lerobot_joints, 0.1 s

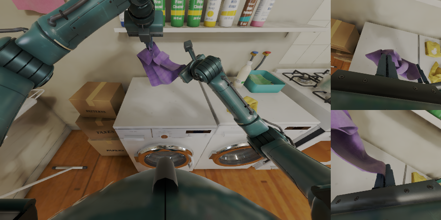R joints 52 21 -40 107 14 -76 0, 618 -91 1129, 90 18 -39, 38 -74 55, 2. L joints 100 19 -69 85 57 -96 59, 598 63 1238, 69 1 -72, 0 -100 -1, 3. Torso joints 429. Base. Head 0 45. Camera 111 0 1359, 71 0 -71, 0 -100 0
{"right_j1.pos": 51.8, "right_j2.pos": 20.7, "right_j3.pos": -39.6, "right_j4.pos": 107.4, "right_j5.pos": 13.5, "right_j6.pos": -76.1, "right_j7.pos": 0.2, "right_grip.pos": 2, "left_j1.pos": 99.5, "left_j2.pos": 18.6, "left_j3.pos": -68.8, "left_j4.pos": 85.4, "left_j5.pos": 56.8, "left_j6.pos": -95.6, "left_j7.pos": 59.0, "left_grip.pos": 3, "t1.pos": 428.6, "forward.pos": 0.0, "left.pos": 0.0, "turn_left.pos": 0.0, "pan.pos": 0.0, "tilt.pos": 44.9}

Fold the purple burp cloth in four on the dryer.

{"right_j1.pos": 58.7, "right_j2.pos": 21.0, "right_j3.pos": -40.6, "right_j4.pos": 105.5, "right_j5.pos": 21.2, "right_j6.pos": -82.9, "right_j7.pos": -7.6, "right_grip.pos": 0, "left_j1.pos": 96.8, "left_j2.pos": 22.0, "left_j3.pos": -69.9, "left_j4.pos": 91.5, "left_j5.pos": 53.2, "left_j6.pos": -93.6, "left_j7.pos": 61.6, "left_grip.pos": 0, "t1.pos": 428.6, "forward.pos": 0.1, "left.pos": 0.0, "turn_left.pos": 0.0, "pan.pos": 0.0, "tilt.pos": 44.9}
